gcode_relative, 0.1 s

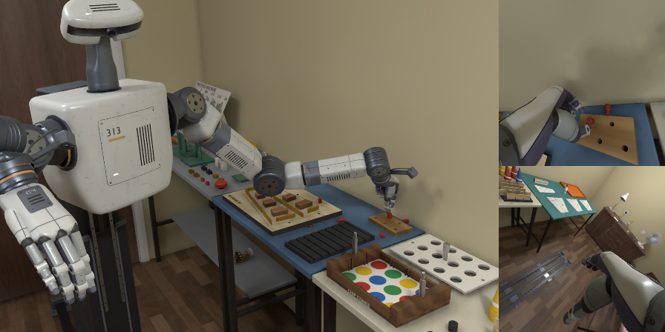R 445 -368 369, 0 0 -100, 100 0 0, 96, tips 15 -12 123, 21 106 124, 4 106 125, -13 107 122, -28 104 102. L 442 740 56, -1 6 -100, 16 -99 -6, 12, tips 15 -28 125, 15 -66 125, 6 -44 74, -10 -40 66, -22 -39 59. Base. Camera 1075 -665 751, -62 71 -34, 76 65 -5

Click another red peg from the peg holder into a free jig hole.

T2 G91 G1 X-0.2 Y0.2 Z-3.9 A0.0 B0.0 C0.0 S11.5
